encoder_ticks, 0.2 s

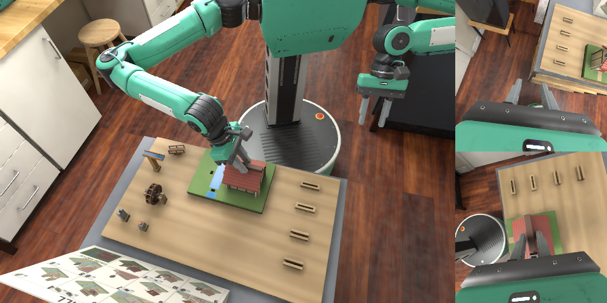R joints 67 68 -65 116 -88 71 -19, 538 -282 130, 19 40 -90, 90 -43 0, 23. L joints 95 39 -91 133 -117 81 77, 494 77 187, 50 -18 -85, -34 -94 0, 40. Torso joints 527. Camera 987 -314 848, -57 -1 -82, 11 99 -9
2809,2825,1303,3373,1047,2860,1830,23,3133,2493,1018,3563,722,2967,2924,40,527

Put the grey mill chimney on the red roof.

2820,2825,1312,3374,1057,2874,1836,23,3133,2493,1018,3563,721,2967,2924,40,527
